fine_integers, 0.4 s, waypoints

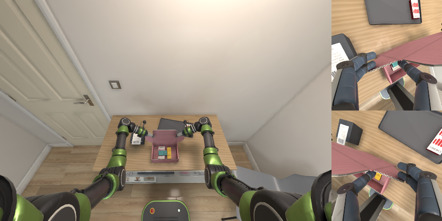R 594 -119 195, 20 43 -88, 46 -83 -31, 48, tips 0 -33 145, 12 32 147, -12 32 146. L 593 121 196, 21 -43 -88, -45 -84 30, 48, tips 0 33 145, 12 -32 146, -12 -32 146. Base. Camera 115 -1 1032, 67 -1 -75, -1 -100 0
59396,-11924,19538,-26490,-5932,-4247,4756,0,-3289,14528,1152,3185,14682,-1151,3170,14638,59307,12138,19566,26562,-5756,4283,4769,0,3304,14505,1151,-3170,14639,-1151,-3180,14637,0,0,0

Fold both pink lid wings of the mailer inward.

58379,-11715,19532,-27519,-1288,-5309,4774,0,-3306,14528,1151,3176,14681,-1152,3159,14658,58302,11900,19509,27566,-1135,5326,4791,0,3331,14509,1151,-3242,14644,-1151,-3236,14642,-6,-8,-1
